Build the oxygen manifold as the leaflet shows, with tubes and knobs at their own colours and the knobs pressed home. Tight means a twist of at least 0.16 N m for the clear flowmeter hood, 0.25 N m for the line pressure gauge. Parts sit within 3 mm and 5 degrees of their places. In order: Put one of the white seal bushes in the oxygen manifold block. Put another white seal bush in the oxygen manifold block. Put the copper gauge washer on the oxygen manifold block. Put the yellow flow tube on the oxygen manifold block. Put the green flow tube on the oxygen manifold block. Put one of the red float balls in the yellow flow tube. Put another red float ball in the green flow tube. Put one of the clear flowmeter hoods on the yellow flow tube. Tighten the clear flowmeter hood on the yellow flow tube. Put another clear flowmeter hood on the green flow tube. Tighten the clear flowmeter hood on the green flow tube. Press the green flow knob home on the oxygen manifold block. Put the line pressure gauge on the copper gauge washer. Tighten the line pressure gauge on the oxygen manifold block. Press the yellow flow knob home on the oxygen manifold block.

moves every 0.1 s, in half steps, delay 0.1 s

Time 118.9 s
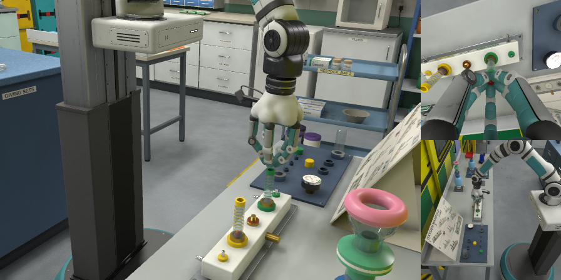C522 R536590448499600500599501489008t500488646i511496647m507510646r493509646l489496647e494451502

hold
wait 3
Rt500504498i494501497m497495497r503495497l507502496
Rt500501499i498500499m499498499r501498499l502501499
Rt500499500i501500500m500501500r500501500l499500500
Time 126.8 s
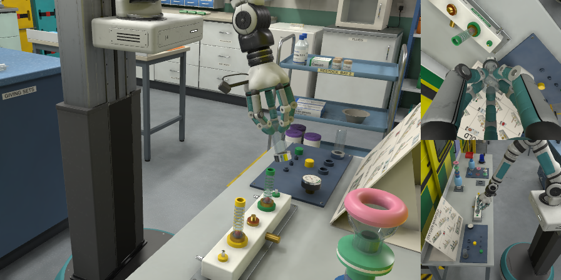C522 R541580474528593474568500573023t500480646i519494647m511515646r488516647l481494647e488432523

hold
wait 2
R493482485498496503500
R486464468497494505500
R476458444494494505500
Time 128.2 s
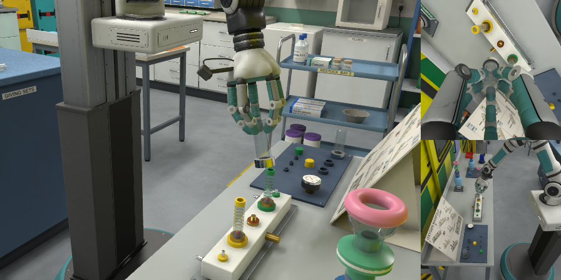C522 R526567436517595475558511581023t500480647i519494647m511515646r488516647l481494647e479434512

R466498410529492521500
R472506432526492516500
R482510453519492511500
R489506478
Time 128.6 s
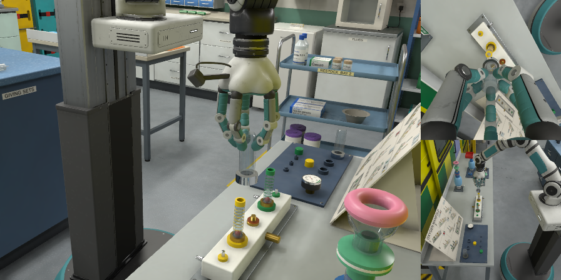C522 R519568418503600496551502586023t500480647i519494647m511515646r488516647l481494647e480448496

R496500495500498503500
hold
Rt500514493m491486491r508483490
hold
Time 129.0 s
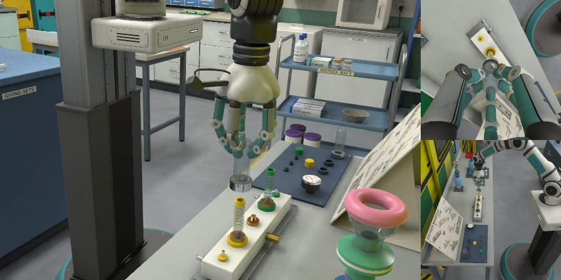C522 R518569414500600500549500587023t500480647i519494647m511515646r488516647l481494647e481452493

hold
R499498504
hold
R499496504
hold
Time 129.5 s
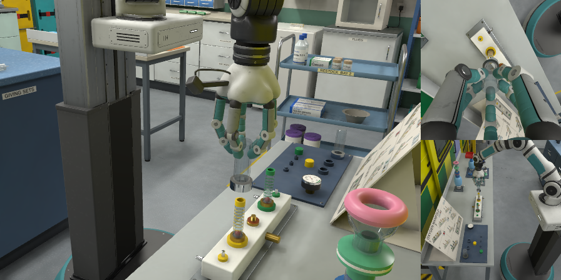C522 R518569415500600500549500587023t500480647i519494647m512515646r488515647l481494647e481452493

Rm491487491r509484490l520506488
hold
R499508502500492500500
R500528500500480500500
R500540500500470500500
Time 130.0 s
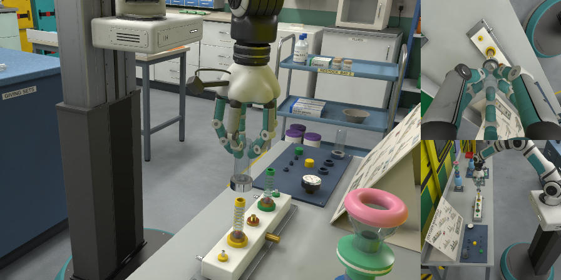C522 R518569415500600500547500588023t500480647i519494647m511515646r488515647l481493647e481452493

R500536500500466500500
R499528502500464500500
R498528503500466500500
R498536503500466500500
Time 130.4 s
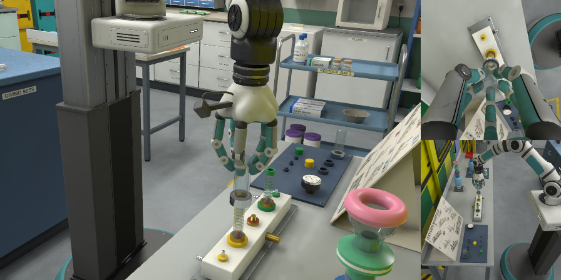C522 R518578414500600500525500597023t500480647i519494647m511515646r488515647l481493647e482457490

R500550503498466499500
R500556503498466499500
R500552503500466500500
R499538502500474500500
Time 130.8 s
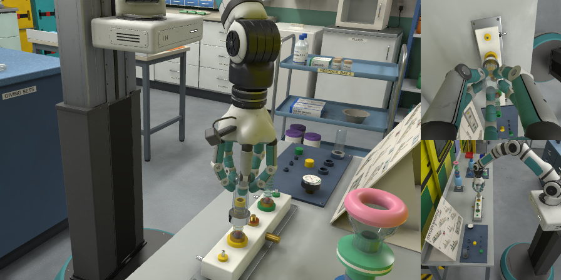C522 R518588414500600500499500600023t500480647i519494647m511515646r488515647l481493647e484462487

R499524502498488499500
R498514503
R498508503500500500500
R499506502
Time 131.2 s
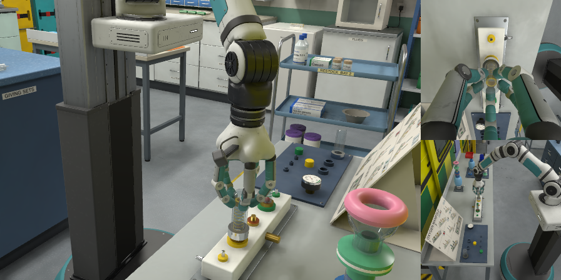C522 R518595414500600500487500599023t500480647i519494647m511515646r488515647l481493647e485467485

hold
hold
R499500502500544500500i479502488
R499500502500586500500
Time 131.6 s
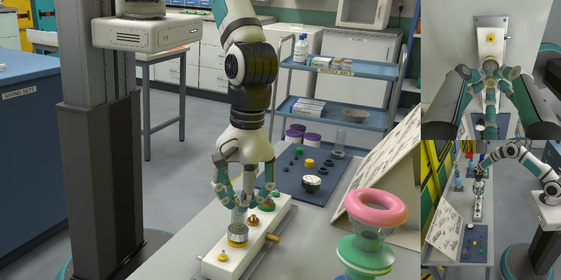C522 R518596415500600500487500599023t500480646i519494647m512515646r488516647l481494647e485467485

R499500502500602500500
R499500502500606500500
R499500502500606500500
R499500502500606500500
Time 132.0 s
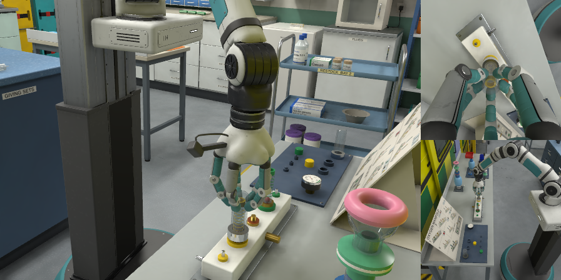C522 R518596415500600500553500585024t500480646i519493647m512515646r488516647l481494647e485467485

R499500502500606500500
R499500502500606500500
R498500503500606500500
R498498503500606500500
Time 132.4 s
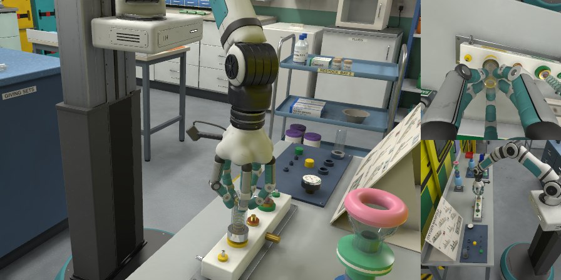C522 R518596415500600500597500523024t500480647i519493647m512515646r488516647l481494647e485467485

R498498503500606500500
R498498503500604500500m490488492l520505489
R498498503500604500500
R498498503498604499500
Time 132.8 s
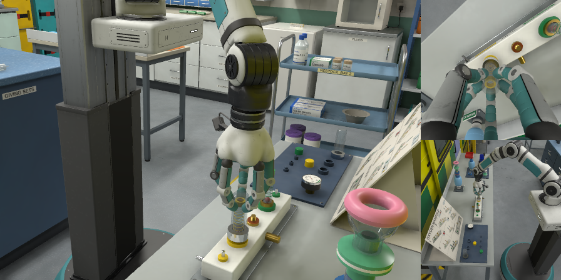C522 R518596414500600500585500448024t500480646i518493647m512515646r488516647l481494647e485467485

R498498503498604499500
R498498503500604500500
R499498504500604500500
R499498504500604500500
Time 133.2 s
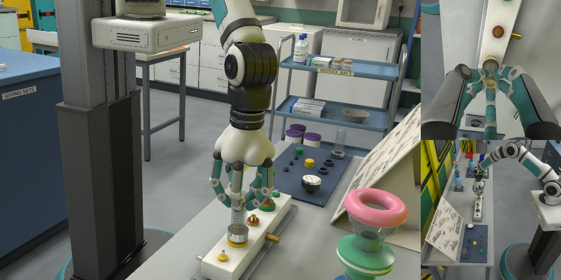C522 R518596414500600500524500403024t500480646i519493647m512515646r488516647l481494647e485467485

R499498504500604500500
R499498504500604500500
R499498504500604500500
R499498504498604499500
